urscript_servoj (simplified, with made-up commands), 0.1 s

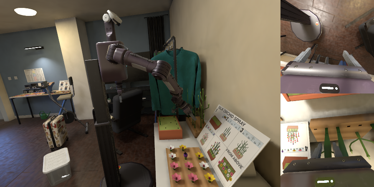R joints 66 29 -111 73 -27 -41 136, 604 -178 137, 59 -13 -80, 22 98 0, 36. L joints 50 121 -134 137 -11 -28 74, 46 364 210, 0 0 -100, 0 100 0, 110. Torso joints 923. Base. Camera 101 -1103 614, 11 97 -24, 99 -14 -10
right: servoj([1.1488, 0.5020, -1.9442, 1.2782, -0.4695, -0.7119, 2.3661])
right: rq_move(173)
left: servoj([0.8744, 2.1036, -2.3459, 2.3962, -0.1841, -0.4803, 1.2879])
left: rq_move(0)
set_torso([0.923])
set_base([0.000, 0.000, 0.0000])

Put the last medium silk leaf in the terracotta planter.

right: servoj([1.1397, 0.4791, -1.9543, 1.2311, -0.4479, -0.6894, 2.3577])
left: servoj([0.8752, 2.1013, -2.3495, 2.3944, -0.1802, -0.4809, 1.2866])
set_base([0.000, 0.000, 0.0001])
